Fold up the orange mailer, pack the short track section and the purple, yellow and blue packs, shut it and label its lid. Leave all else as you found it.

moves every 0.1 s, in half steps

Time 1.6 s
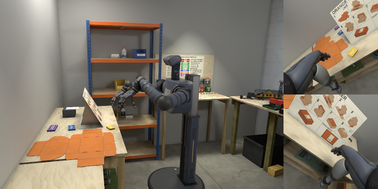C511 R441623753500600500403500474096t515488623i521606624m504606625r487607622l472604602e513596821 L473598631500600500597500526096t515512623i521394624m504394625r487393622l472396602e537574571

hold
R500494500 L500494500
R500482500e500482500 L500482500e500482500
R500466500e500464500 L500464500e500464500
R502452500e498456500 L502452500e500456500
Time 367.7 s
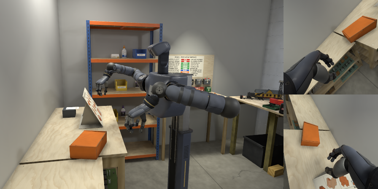C511 R426575642501600500437500422024t515527625i524566625m506566625r490541566l478539559e484543726 L496586485500600500600500501024t515473625i523434626m506433626r491460566l479461560e597555475

B500500507
B500500515
B500500523
L502500498 B500500530
B500500537
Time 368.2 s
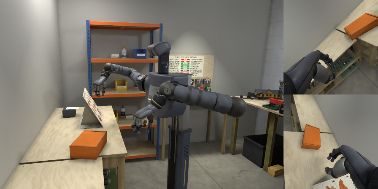C511 R423575633501600500443500418024t515527625i524566625m506566625r490541566l478539559e476543722 L506586481500600500600500509024t515473625i523434626m506433626r491460566l479461560e606555479

R500500498 L502500498 B500500544
B500500550
L500500500500498500500 B500500556
L502500501 B500500562
B500500567
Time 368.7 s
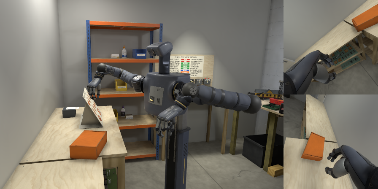C511 R420575606501600500462500408024t515527625i524566625m506566625r490541566l478539559e454543706 L533586475500600500595500531024t515473625i523434626m506433626r491460566l479461560e630555494

B500500571
R501498498 B500500574
B500500577
B500500580
B500500581
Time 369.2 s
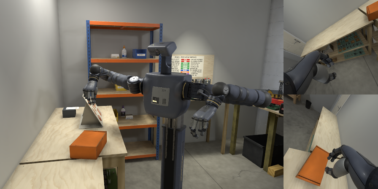C511 R425575569501600500490500400024t515527625i524566625m506566625r490541566l478539559e428543675 L571586477500600500582500557024t515473625i523434626m506433626r491460566l479461560e658555522

B500500582
B500500583
B500500583
B500500581
B500500579
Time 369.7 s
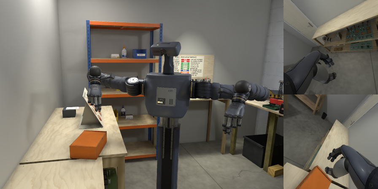C511 R442575533500600501522500402024t515527625i524566625m506566625r490541566l478539559e412543635 L609586491500600500560500580024t515473625i523434626m506433626r491460566l479461560e678555561

B500500576
B500500572
B500500568
L500500500 B500500564
B500500559
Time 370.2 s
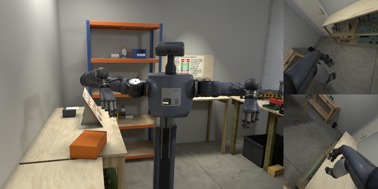C511 R465575509500600501546500411024t515527625i524566625m506566625r490541566l478539559e409543598 L637586512500600500537500593024t515473625i523434626m506433626r491460566l479461560e685555598

B500500553
B501500547
R498500502 B501500540
L500500498 B500500533
B499500526
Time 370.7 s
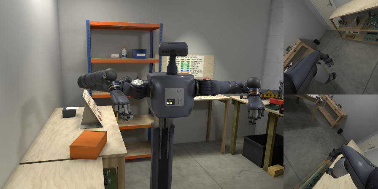C511 R481575497500600501560500420024t515527625i524566625m506566625r490541566l478539559e413543575 L651586527500600500522500597024t515473625i523434626m506433626r491460566l479461560e684555622

R498500500 L498498500 B500500518
B500500511
R498502500 L498500496
hold
hold
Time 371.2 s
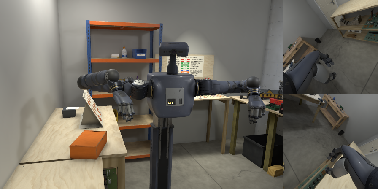C511 R484575495500600501562500422024t515527625i524566625m506566625r490541566l478539559e414543570 L652586530500600500520500598024t515473625i523434626m506433626r491460566l479461560e684554627

L500500502
R500498500
hold
hold
hold
B497500500
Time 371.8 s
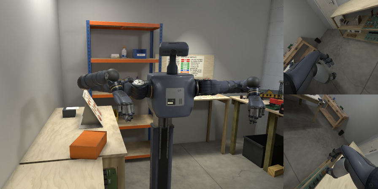C511 R483575496500600501562500422024t515527625i524566625m506566625r490541566l478539559e414543570 L652586530500600500520500598024t515473625i523434626m506433626r491460566l479461560e684555627

B491500500
B483500501
B475500501
B467500501
B459500500
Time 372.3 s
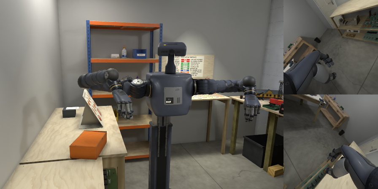C511 R481575506500600501562501422024t515527625i524566625m506566625r490541566l478539559e411543580 L650586540500600501519499598024t515473625i523434626m506433626r491460566l479461560e681555638

B453500501
B447500501
B442500501
B438500501
B434500502
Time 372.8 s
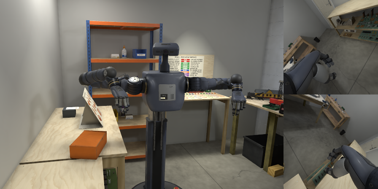C511 R474575535500600501562500422024t515527625i524566625m506566625r490541566l478539559e404543609 L643586570500600500519500598024t515473625i523434626m506433626r491460566l479461560e674555667

B432500502
B431500502
B430500502
B430500502
B433500501
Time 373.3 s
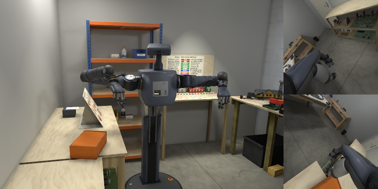C511 R466575571500600501563500422024t515527625i524566625m506566625r490541566l478539559e395543645 L635586608500600500518500598024t515473625i523434626m506433626r491460566l479461560e664555705

B436500501
B439500501
B443500502
B448500501
B454500501
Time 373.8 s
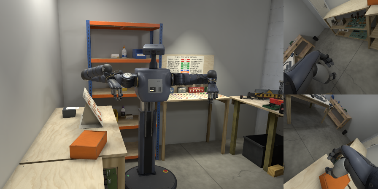C511 R458575603500600500563500423024t515527625i524566625m506566625r490541566l478539559e388543676 L627586640500600500518500598024t515473625i523434626m506433626r491460566l479461560e656555737

B461500501
B469500501
B476500501
B484500500
B492500500
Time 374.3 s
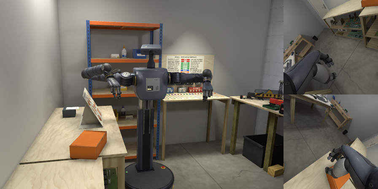C511 R455574619500600500563500423024t515527625i524566625m506566625r490541566l478539559e384543691 L623586656500600500518500598024t515473625i523434626m506433626r491460566l479461560e652555753

B498500497
B501500492
B501500484
B500500476
B500500469
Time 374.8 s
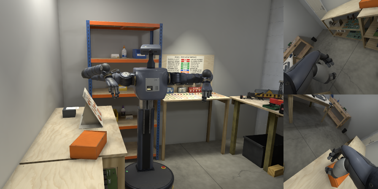C511 R450575621500600501560501420024t515527625i524566625m506566625r490541566l478539559e382543697 L620586651500600500522500598024t515473625i523434626m506433626r491460566l479461560e653555748

R496500504 L498498500 B500500463
R498500500 L498500498 B500500457
B500500450
B500500444
R498500502 B500500439
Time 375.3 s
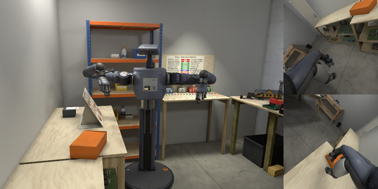C511 R432575634500600501545500411024t515527625i524566625m506566625r490541566l478539559e379543721 L604586634500600500539500592024t515473625i523434626m506433626r491460566l479461560e654554723

L498498501 B500500435
B500500431
B500500427
B500500423
R498500501 L500500500 B500500421
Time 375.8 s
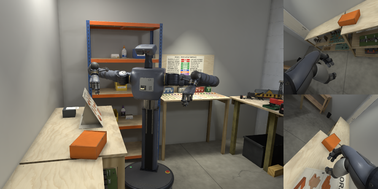C511 R410575660500600500520500402024t515527625i524566625m506566625r490541566l478539559e382543759 L576586614500600500562500579024t515473625i523434626m506433626r491460566l479461560e648554686

B500500419
B500500418
B500500417
L500500500 B500500417
B500500417
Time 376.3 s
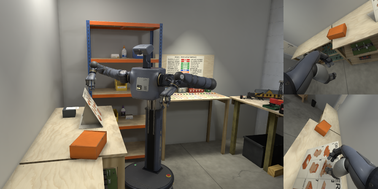C511 R394575697501600500488500401024t515527625i524566625m506566625r490541566l478539559e398543799 L537586601500600500583500555024t515473625i523434626m506433626r491460566l479461560e628554647

B500500419
B500500422
B500500425
B500500427
B500500431
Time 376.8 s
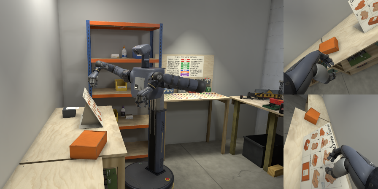C511 R389575734501600500460500408024t515527625i524566625m506566625r490541566l478539559e423543830 L498586600500600500596500529024t515473625i523434626m506433626r491460566l479461560e599554618

B500500436
B500500442
B500500447
R501500498 B500500452
L502500499 B500500459
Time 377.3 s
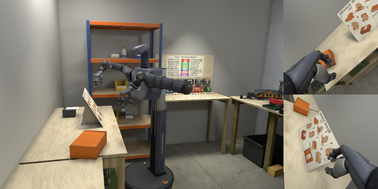C511 R394575761501600500441500419024t515527625i524566625m506566625r490541566l478539559e448543848 L471586607500600500600500507024t515473625i523434626m506433626r491460566l479461560e572554602

B500500466
B500500472
R500498498 B500500479
L502500500 B500500487
R500500498 B500500494
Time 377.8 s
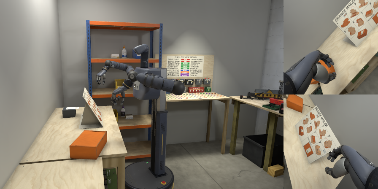C511 R397575773501600500433500426024t515527625i524566625m506566625r490541566l478539559e459543854 L459586612500600500600500497024t515473625i523434626m506433626r491460566l479461560e560554597

hold
hold
hold
R496500500
R488500497496502502500
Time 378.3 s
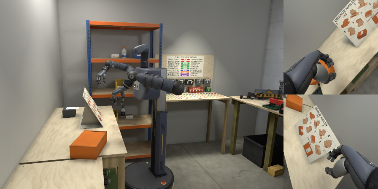C511 R397575773500600500433500426024t515527625i524566625m506566625r490541566l478539559e459543854 L459586612500600500600500497024t515473625i523434626m506433626r491460566l479461560e560554597

R475498493491506505500
R459498492487510509500
R445498488483514510500
R433500487479516512500
R421500488474516515500
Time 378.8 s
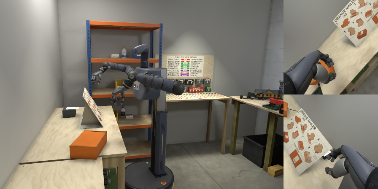C511 R382574769491598484426483435024t515527625i524566625m506566625r490541566l478539559e455544853 L459586612500600500600500497024t515473625i523434626m506433626r491460566l479461560e560554597

R412500491472516519500
R408502495472518521500
R406504496470518523500
R407506501467516525500
R415512503469512525500
